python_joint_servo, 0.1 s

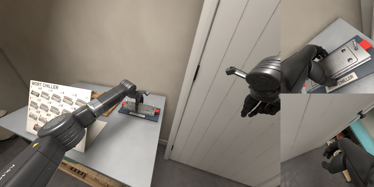R joints 140 64 -111 101 -110 108 -81, 509 -453 192, 0 0 -100, 28 -96 0, 13, tips 15 33 124, 24 61 125, 6 61 125, -10 40 66, -22 39 60. L joints 96 9 -72 52 62 -63 25, 732 13 52, -2 -4 -100, -94 33 0, 84, tips 15 3 124, 21 -96 125, 4 -96 125, -13 -97 122, -28 -98 106. Torso joints 142. Base. Head 1 18. Camera 208 -1 478, 85 1 -52, 1 -100 0
right.servo_j([2.441, 1.125, -1.941, 1.760, -1.913, 1.889, -1.408])
right.gripper.move(0.013)
right.move_thumb(0.015, 0.033, 0.124)
right.move_index(0.024, 0.061, 0.125)
right.move_middle(0.006, 0.061, 0.125)
right.move_ring(-0.010, 0.040, 0.066)
right.move_little(-0.022, 0.039, 0.060)
left.servo_j([1.671, 0.153, -1.264, 0.908, 1.082, -1.101, 0.429])
left.gripper.move(0.084)
left.move_thumb(0.015, 0.003, 0.124)
left.move_index(0.021, -0.096, 0.125)
left.move_middle(0.004, -0.096, 0.125)
left.move_ring(-0.013, -0.097, 0.122)
left.move_little(-0.028, -0.098, 0.106)
torso.move(0.142)
base.move(0.000, 0.000, 0.000)
head.move(0.011, 0.320)

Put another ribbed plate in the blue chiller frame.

right.gripper.move(0.014)
right.move_index(0.023, 0.061, 0.125)
right.move_little(-0.021, 0.039, 0.060)
left.servo_j([1.718, 0.146, -1.240, 0.900, 1.101, -1.150, 0.415])
left.gripper.move(0.083)
left.move_thumb(0.015, 0.002, 0.124)
left.move_middle(0.004, -0.095, 0.125)
